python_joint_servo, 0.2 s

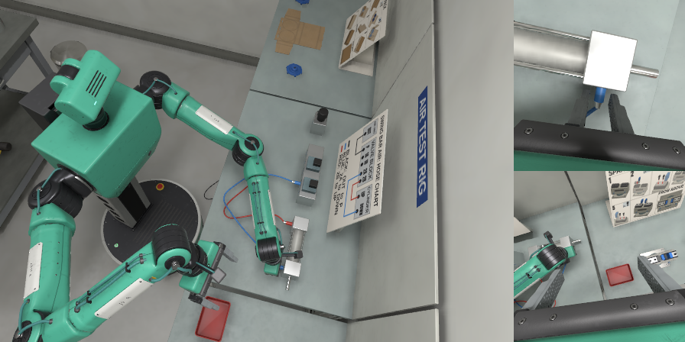R joints 111 44 -74 98 85 -96 46, 641 -229 1322, 53 7 -85, 13 -99 0, 110. L joints 77 2 -82 57 60 -83 70, 754 -28 908, 26 8 -96, 26 -97 -1, 29. Torso joints 655. Base. Camera 720 -339 2177, -16 44 -89, 88 46 7
right.servo_j([1.934, 0.776, -1.294, 1.707, 1.491, -1.672, 0.797])
right.gripper.move(0.110)
left.servo_j([1.339, 0.035, -1.437, 0.987, 1.045, -1.449, 1.217])
left.gripper.move(0.029)
torso.move(0.655)
base.move(0.000, 0.000, 0.000)

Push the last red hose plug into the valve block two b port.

left.servo_j([1.357, 0.068, -1.435, 1.077, 1.063, -1.497, 1.316])
